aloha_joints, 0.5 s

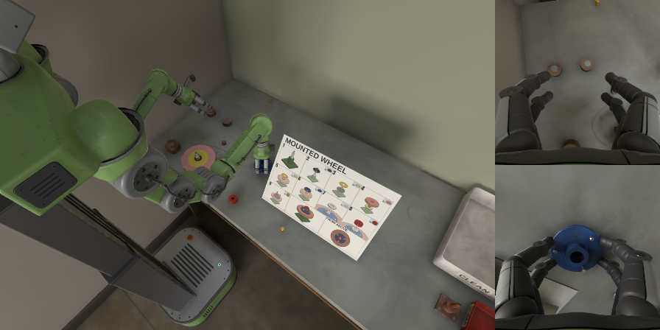R joints -4 14 12 71 139 120 108, 536 -166 18, -1 0 -100, 82 57 -1, 66, tips 20 -41 146, 18 41 146, -18 40 146, -18 -43 146. L joints 4 -30 60 83 37 -96 106, 545 196 170, 55 -10 -83, -18 -98 0, 82, tips 19 49 146, 18 -49 147, -18 -49 147, -18 49 146. Torso joints 830. Base. Camera 21 -627 1017, 38 42 -82, 65 -76 -8
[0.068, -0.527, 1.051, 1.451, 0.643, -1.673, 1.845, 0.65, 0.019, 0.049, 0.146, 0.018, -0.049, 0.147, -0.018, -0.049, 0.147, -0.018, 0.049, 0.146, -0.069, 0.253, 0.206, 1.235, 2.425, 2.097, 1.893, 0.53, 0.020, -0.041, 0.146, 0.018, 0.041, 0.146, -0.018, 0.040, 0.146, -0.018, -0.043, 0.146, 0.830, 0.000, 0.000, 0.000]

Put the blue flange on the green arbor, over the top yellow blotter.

[0.068, -0.529, 1.051, 1.452, 0.643, -1.673, 1.845, 0.65, 0.019, 0.050, 0.146, 0.018, -0.049, 0.147, -0.018, -0.049, 0.147, -0.018, 0.049, 0.146, -0.207, 0.050, 0.442, 1.456, 2.126, 2.537, 1.833, 0.41, 0.019, -0.007, 0.137, 0.018, -0.011, 0.126, -0.018, -0.012, 0.125, -0.018, 0.012, 0.125, 0.830, 0.000, 0.000, 0.000]
